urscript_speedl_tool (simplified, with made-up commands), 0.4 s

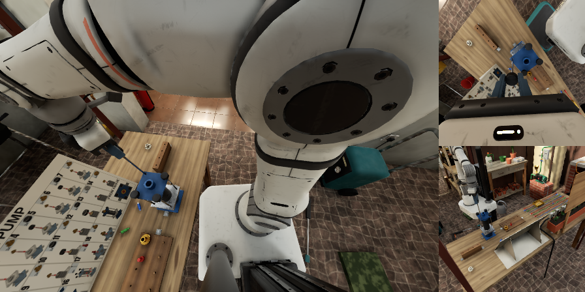R -286 353 200, 0 100 2, 72 1 -69, 25. Base. Camera 788, 0 85 52, 100 0 0

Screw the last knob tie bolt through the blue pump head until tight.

speedl(in_tool([-0.002, 0.001, 0.091, 0.00, 0.00, 0.00]), a=5)
rq_move(254)
set_base([0.000, 0.000, 0.000])
